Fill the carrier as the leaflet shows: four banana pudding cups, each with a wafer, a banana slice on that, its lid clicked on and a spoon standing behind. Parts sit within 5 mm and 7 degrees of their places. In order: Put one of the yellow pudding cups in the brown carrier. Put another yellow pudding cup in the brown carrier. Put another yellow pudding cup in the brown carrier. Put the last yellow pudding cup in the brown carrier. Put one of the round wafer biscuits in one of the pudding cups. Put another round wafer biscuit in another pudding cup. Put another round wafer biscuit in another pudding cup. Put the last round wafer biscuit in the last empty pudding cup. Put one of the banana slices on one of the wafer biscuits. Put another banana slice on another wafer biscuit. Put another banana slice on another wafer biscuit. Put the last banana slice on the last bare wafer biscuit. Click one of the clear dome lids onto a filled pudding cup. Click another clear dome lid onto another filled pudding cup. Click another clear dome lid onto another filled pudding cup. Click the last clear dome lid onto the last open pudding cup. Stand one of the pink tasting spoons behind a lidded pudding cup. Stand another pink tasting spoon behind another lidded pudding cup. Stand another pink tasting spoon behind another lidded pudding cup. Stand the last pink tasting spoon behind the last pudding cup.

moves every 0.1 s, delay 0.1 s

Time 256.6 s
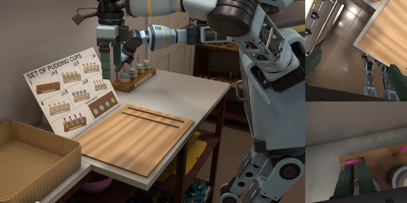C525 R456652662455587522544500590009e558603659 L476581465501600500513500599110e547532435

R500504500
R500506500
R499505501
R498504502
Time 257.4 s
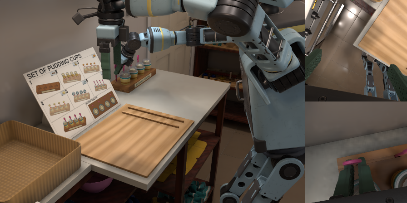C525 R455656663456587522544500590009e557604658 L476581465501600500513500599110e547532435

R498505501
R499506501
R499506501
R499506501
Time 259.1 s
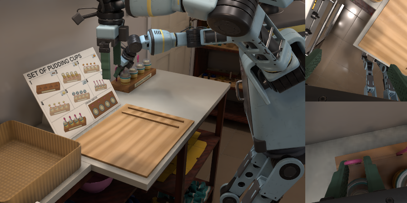C525 R456656662455586522544500590026e558605659 L476581465501600500513500599110e547532435

R512461494499500499540
R513457494498500496540e505479510
R520460491496500492540
R531467486494500488529
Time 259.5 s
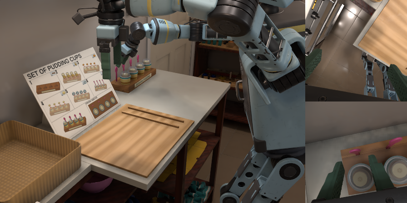C525 R462641660458588520544500590049e561599663 L476581465501600500513500599110e547532435

R538475485493500487500
R538480485493500487500
R531485487494501488500
R521490491496500491500
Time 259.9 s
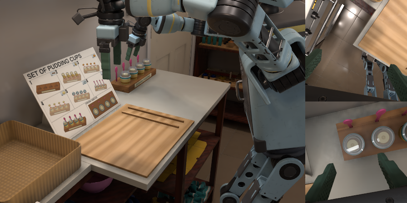C525 R478630654475596512544500590070e564593667 L476581465501600500513500599110e547532435

R511495495497500495500
R504498498
R501500499
hold
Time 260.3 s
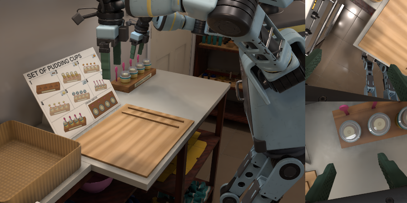C525 R482628652481598509544500590070e565592668 L476581465501600500513500599110e547532435

hold
hold
hold
hold
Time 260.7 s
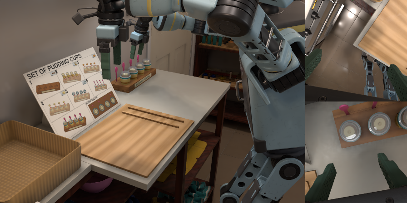C525 R482628652481598509544500590070e565592668 L476581465501600500513500599110e547532435

hold
hold
hold
hold
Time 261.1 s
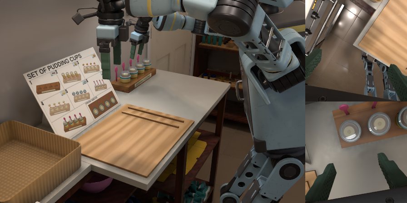C525 R482628652481598509544500590070e565592668 L476581465501600500513500599110e547532435

done
